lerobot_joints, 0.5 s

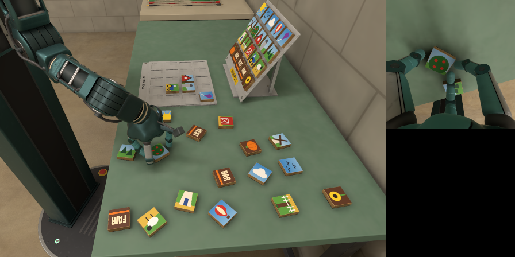R joints 25 -4 94 40 -84 98, 371 -57 839, 0 0 -100, -57 -82 0, 49, tips 0 -65 153, 15 8 151, -14 8 151. Torso joints 811. Base. Camera 604 -464 1378, -19 70 -69, 96 27 1
{"j1.pos": 24.7, "j2.pos": -3.5, "j3.pos": 94.1, "j4.pos": 39.6, "j5.pos": -84.1, "j6.pos": 97.8, "grip.pos": 33, "thumb_x.pos": 0.0, "thumb_y.pos": -65.1, "thumb_z.pos": 153.0, "index_x.pos": 14.7, "index_y.pos": 8.5, "index_z.pos": 151.1, "middle_x.pos": -14.5, "middle_y.pos": 8.4, "middle_z.pos": 151.0, "t1.pos": 811.0, "forward.pos": 0.0, "left.pos": 0.0, "turn_left.pos": 0.0}

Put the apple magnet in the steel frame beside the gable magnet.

{"j1.pos": 24.7, "j2.pos": -3.6, "j3.pos": 93.8, "j4.pos": 39.6, "j5.pos": -83.7, "j6.pos": 97.5, "grip.pos": 30, "thumb_x.pos": 0.0, "thumb_y.pos": -56.8, "thumb_z.pos": 154.2, "index_x.pos": 14.3, "index_y.pos": 8.4, "index_z.pos": 151.0, "middle_x.pos": -14.2, "middle_y.pos": 8.3, "middle_z.pos": 150.8, "t1.pos": 811.0, "forward.pos": 0.0, "left.pos": 0.0, "turn_left.pos": 0.0}
